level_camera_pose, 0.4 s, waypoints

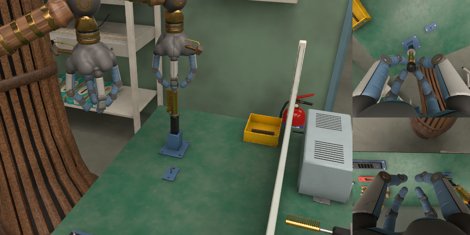R -227 476 902, 0 100 0, 90 0 44, 36, tips 0 -28 179, 27 0 179, 0 28 179, -28 0 179. L -9 516 1122, 0 100 0, -2 0 -100, 35, tips 0 27 179, 27 0 179, 0 -28 179, -27 0 179. Camera 1550, 0 50 86, 100 1 0
R443619476500600500590500544036t500500500i500500500m500500500r500500500 L498629531500600500498500400035t500500500i500500500m500500500r500500500

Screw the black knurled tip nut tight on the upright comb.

R443619476500600500590500544035i501500499m500500499 L498629531500600500494500400024t500494500i496500500m500505500r505500500
